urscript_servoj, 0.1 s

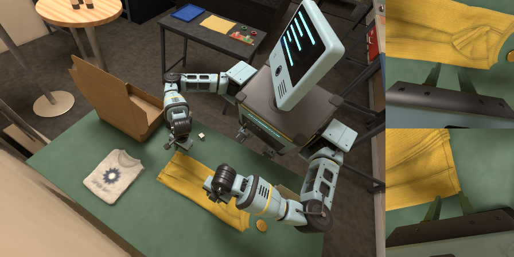R joints 111 51 -80 114 86 -93 50, 469 -230 62, 0 3 -100, 22 -98 -3, 41. L joints 121 17 -83 86 90 -99 -98, 532 50 117, -1 4 -100, -22 97 4, 42. Torso joints 352. Base. Camera 804 82 900, -47 -36 -81, -71 69 10
servoj([1.9428, 0.8979, -1.4046, 1.9983, 1.5065, -1.6204, 0.8681]) # right
rq_move(160) # right
servoj([2.1186, 0.2890, -1.4560, 1.5041, 1.5710, -1.7275, -1.7029]) # left
rq_move(159) # left
set_torso([0.352])
set_base([0.000, 0.000, 0.0000])

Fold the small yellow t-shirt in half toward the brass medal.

servoj([1.9410, 0.8878, -1.4032, 2.0087, 1.5054, -1.6219, 0.8893]) # right
servoj([2.1193, 0.2865, -1.4564, 1.5030, 1.5711, -1.7282, -1.7015]) # left
set_base([0.002, -0.006, 0.0015])
